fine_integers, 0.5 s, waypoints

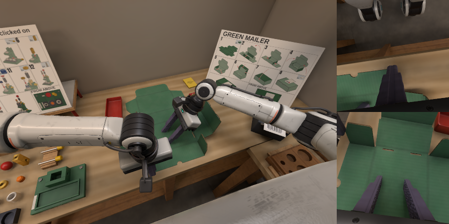R 438 -105 19, -2 53 -85, 100 3 0, 48. L 303 -13 50, 1 -2 -100, -3 100 -2, 0. Base. Head -17 51. Camera 141 -22 553, 61 -18 -77, -29 -96 0
43817,-10474,1907,-18738,-19353,-5342,4808,30315,-1286,4969,-462,31360,-250,0,0,0,0,-2931,8860

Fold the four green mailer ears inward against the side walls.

43744,-10553,526,-18828,-19389,-5204,4832,35329,-1119,8176,-468,31363,-262,0,12,6,5,-2944,8857
